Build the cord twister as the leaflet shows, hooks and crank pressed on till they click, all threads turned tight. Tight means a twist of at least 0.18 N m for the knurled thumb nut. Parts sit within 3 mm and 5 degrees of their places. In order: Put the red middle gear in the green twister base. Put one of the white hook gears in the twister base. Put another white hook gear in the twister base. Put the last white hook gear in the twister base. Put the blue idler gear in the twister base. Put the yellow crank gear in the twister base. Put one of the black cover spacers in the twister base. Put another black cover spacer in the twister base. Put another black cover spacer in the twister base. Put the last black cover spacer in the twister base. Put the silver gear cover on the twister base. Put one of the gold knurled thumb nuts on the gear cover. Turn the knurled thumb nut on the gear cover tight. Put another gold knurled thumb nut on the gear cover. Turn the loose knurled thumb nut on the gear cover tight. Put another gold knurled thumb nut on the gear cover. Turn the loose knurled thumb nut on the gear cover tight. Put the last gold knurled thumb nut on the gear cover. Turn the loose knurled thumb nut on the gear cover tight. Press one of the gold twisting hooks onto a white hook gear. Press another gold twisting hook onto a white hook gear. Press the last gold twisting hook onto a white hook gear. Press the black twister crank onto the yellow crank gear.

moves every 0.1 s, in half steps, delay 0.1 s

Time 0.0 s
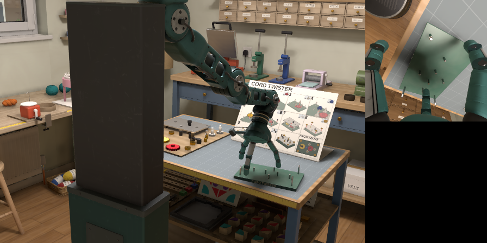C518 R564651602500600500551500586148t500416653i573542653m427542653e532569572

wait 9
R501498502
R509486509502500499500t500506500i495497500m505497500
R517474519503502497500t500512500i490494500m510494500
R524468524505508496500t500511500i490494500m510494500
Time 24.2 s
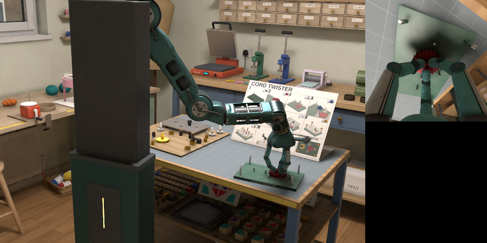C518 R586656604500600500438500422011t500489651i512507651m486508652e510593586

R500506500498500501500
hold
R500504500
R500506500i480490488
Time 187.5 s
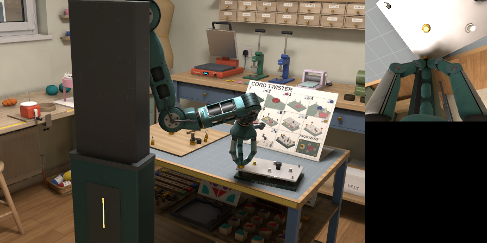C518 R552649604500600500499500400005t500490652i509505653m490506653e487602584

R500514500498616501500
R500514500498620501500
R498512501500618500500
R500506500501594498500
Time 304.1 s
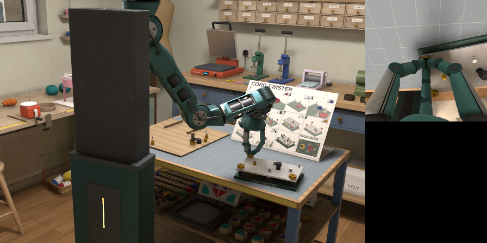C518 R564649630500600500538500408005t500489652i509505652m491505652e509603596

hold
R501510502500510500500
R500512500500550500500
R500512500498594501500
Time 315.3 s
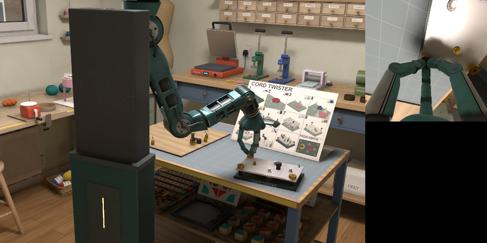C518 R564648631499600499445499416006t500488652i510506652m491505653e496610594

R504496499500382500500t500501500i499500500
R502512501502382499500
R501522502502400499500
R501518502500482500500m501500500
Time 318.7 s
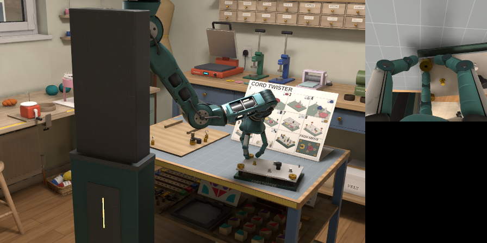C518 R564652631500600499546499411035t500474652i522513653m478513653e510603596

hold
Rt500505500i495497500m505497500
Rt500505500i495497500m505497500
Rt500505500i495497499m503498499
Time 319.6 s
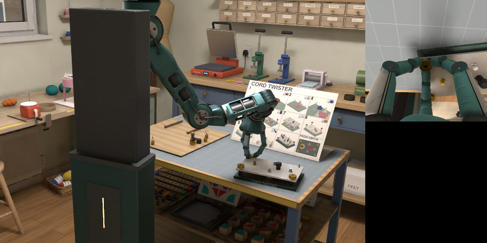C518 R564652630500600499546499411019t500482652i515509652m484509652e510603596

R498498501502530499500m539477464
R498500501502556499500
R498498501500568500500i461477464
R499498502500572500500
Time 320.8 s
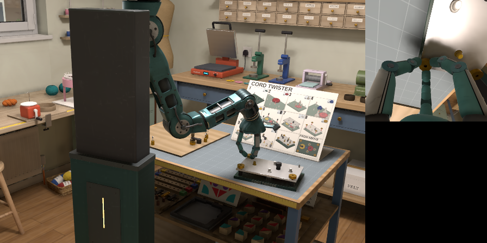C518 R564652630499600500426500433018t500481652i515508652m485508652e492611594

R502498501
hold
Rt500527484i469481475m531481476
Rt500510496i488493494m512493494
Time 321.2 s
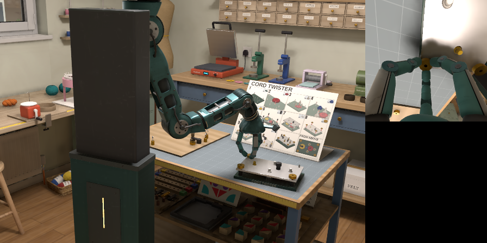C518 R564652630500600500424500435019t500481652i515509652m485508652e492612594

Rt500499500i500500501m500500501
Rt500499500i501500500m499501500
R502500501500502500500t500498499i501500499m499501499
Rt500498500i501500499m499500499
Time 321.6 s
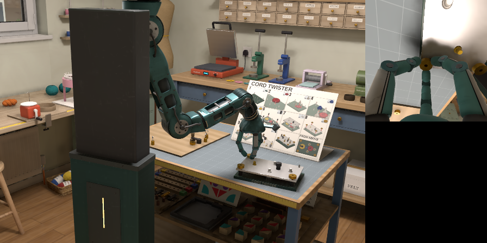C518 R564652631500600500423500436024t500479652i517510653m483510653e492611594

Rt500496500i502501499m498501499
Rt500498500
hold
Ri502501500m498501500
R499500498500494500500
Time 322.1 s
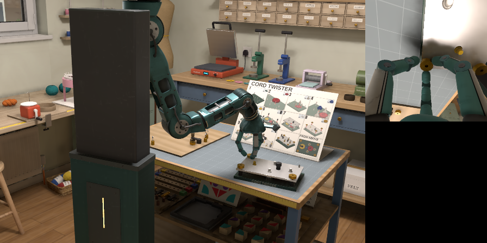C518 R564652631500600500423500436028t500476652i519511652m481511652e492611594

R499500498500462500500t500499501
R499500498500428500500m499501501
R502500499500414500500i501501500
R502500499500412500500
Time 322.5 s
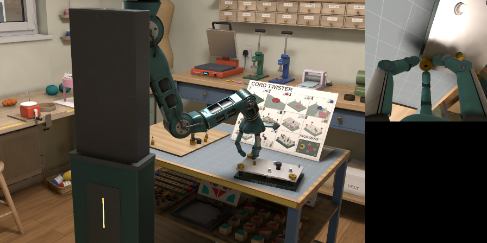C518 R564652630500600500451500413032t500476652i521512652m479512652e496610594

R502500499500410500500
R502500499500410500500
R501500502501412502500
R500500500501418502500
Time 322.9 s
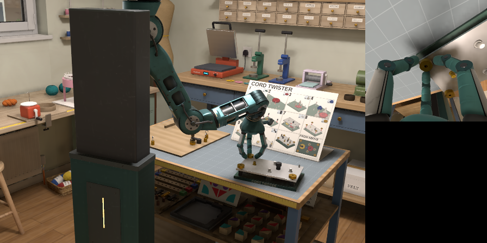C518 R564652630500600500517500401033t500476653i521512652m479512653e506605595

R500498500500448500500
R500498500500482500500
R500500500
hold
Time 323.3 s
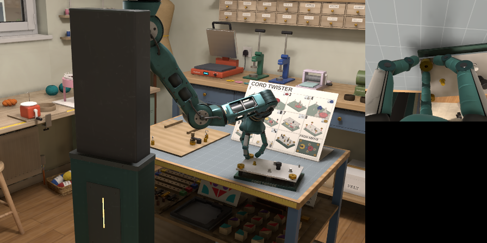C518 R564652631500600500547500412033t500476653i522512652m479512653e510603596

Rt500503500i498499501m503498500
Rt500505500i496498501m505497500
Rt500505500i496498500
Rt500505500i495497500m505497500
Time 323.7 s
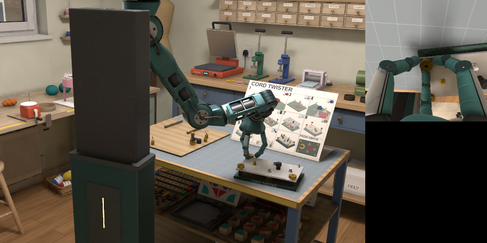C518 R564652631500600500547500412027t500479653i520511653m482511653e510603596

Rt500501500i495497500m503498500
Rt500500499i495497499m501499499
Rt500515493i483490490m518490489
Rt500526486i472484479m530483478
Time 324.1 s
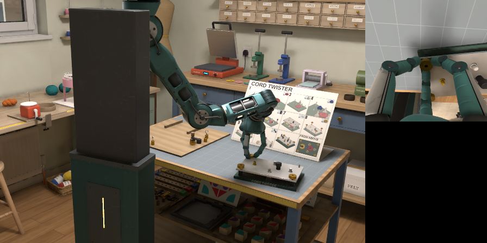C518 R564652631500600500547500412022t500480652i516509653m484509653e510603596

R500500500500504500500t500528485i469482476m532481476
R500498500500522500500t500526485i470483477
R499498498500540500500
R499498498500550500500i471483478
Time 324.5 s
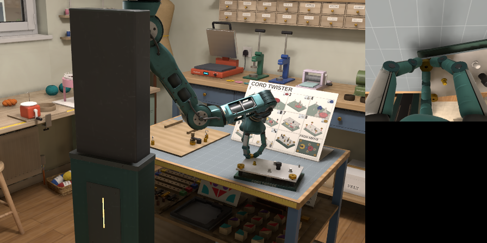C518 R564652631500600500536500407019t500483652i515509652m484509652e509603596

R498498499500548500500t500528483i468481474m536479471
R496498499500530500500t500530481i465480470m540477466
Rt500533477i462478465m542475461
R496498501500504500500
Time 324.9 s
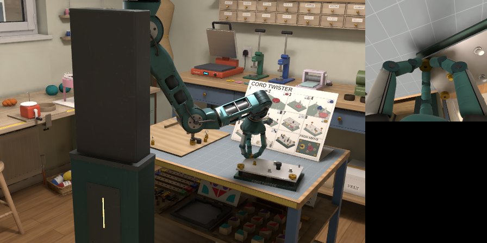C518 R564652630500600500511500401018t500482652i514508651m485509652e504606594

Rm540476463
Rt500528484i470483477m532481475
Rt500510496i489493494m512493494
Rt500499500i501500500m499500500
Rt500499500
Rt500499500i501501500m499501500
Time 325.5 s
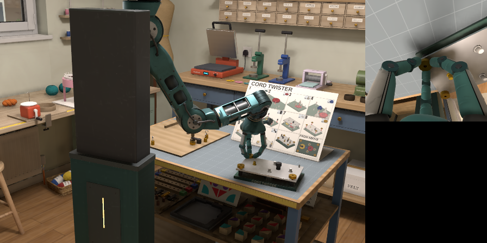C518 R564652630500600500510500400022t500480653i516509652m483510653e504606594

Rt500498499i501500499m499501499
Rt500494499i504502499m495503499
Rt500495500i506503500m493504499
Ri506504500m495503500
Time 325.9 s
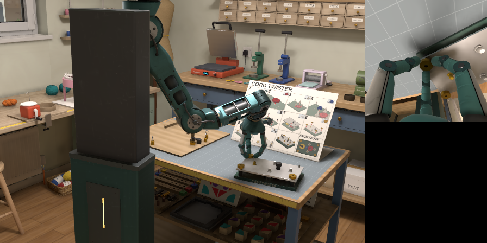C518 R564652631500600500510500400030t500476652i519511652m480511652e504606594

Ri503502501
Rt500499500
hold
hold
R500484500
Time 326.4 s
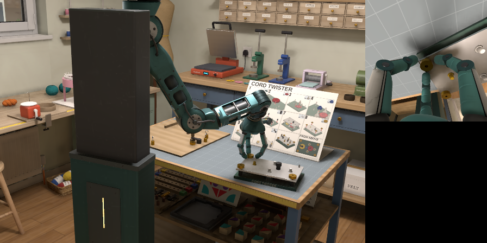C518 R564652631500600500510500400037t500473652i523513652m477513652e504606594

R497466503499500498500
R484452517499498498500
R466446533500492500500
R449456551500488500500
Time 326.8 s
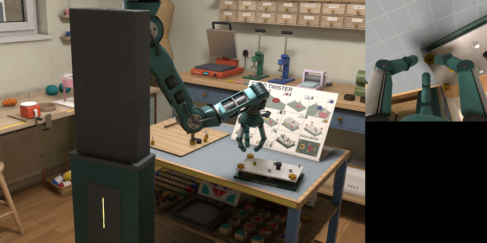C518 R560642634501600500512500401037t500473652i523513652m477513652e503606596

R438472563500484500500
R431488569499482502500
R430496572501482502500
R430500572501482502500
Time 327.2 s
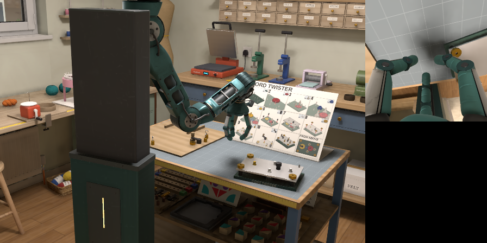C518 R546639649500600500525500403037t500473652i523513652m477513652e498608602

R431500569500482500500
R431500569500482500500
R431500569501482502500
R432500571502482501500
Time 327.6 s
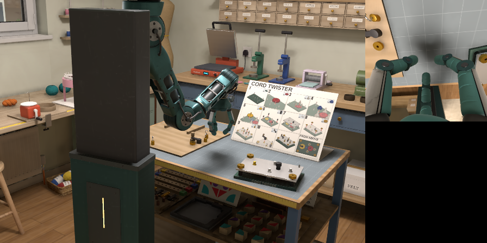C518 R530638664500600499538499408037t500473652i523513652m477513652e493608608

R432502571502482499500
R431508569500484500500
R434514566501484502500
R446524556502486501500
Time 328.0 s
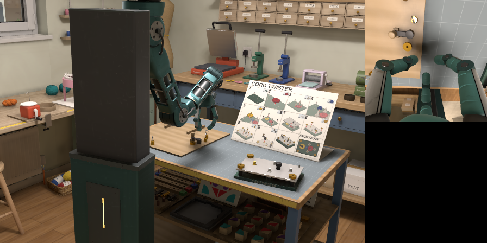C518 R517640678501600499549499413037t500473652i523513652m477513652e489607613

R458534542502490499500
R476534524
R490528509
R498516501
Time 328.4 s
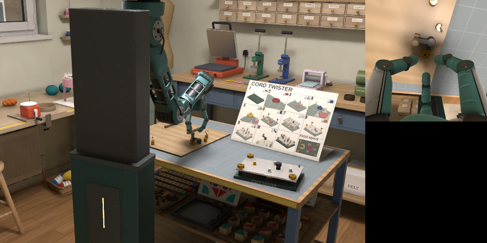C518 R509647686501600500554499416037t500473652i523513652m477513652e485607616

hold
hold
hold
R500518500
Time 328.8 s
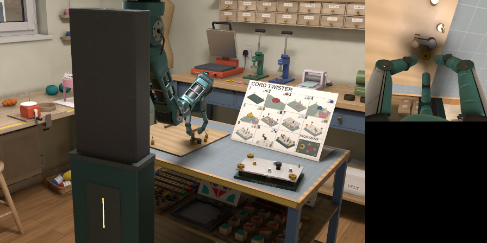C518 R509648685501600500554500416037t500473652i523513652m477513652e485607616

R500538500501498502500
R499546498
R500544500500500500500
R500536500
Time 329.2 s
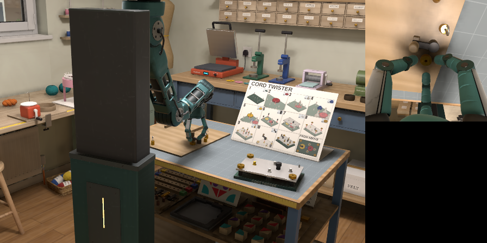C518 R509657685500600500554500416037t500473652i523513652m477513652e485608615

R500524500
hold
R500502500
hold
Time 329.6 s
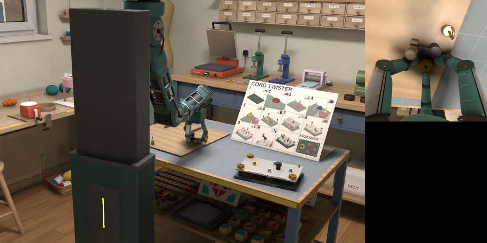C518 R509660685500600500554500416037t500473652i523513652m477513652e484608614

hold
Rt500504500i496497500m504498500
hold
Rt500504500i496497500
Rt500504500i495497500m504498500
Rt500504500m504498500
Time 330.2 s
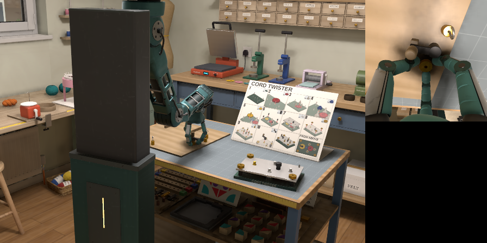C518 R509660685500600500554500416027t500478652i518511653m481511652e484608614

Rt500504500i495497500
Rt500499500i495497500m499500500
Rt500502499i496498498m503498498
Rt500507497i491495495m510494496
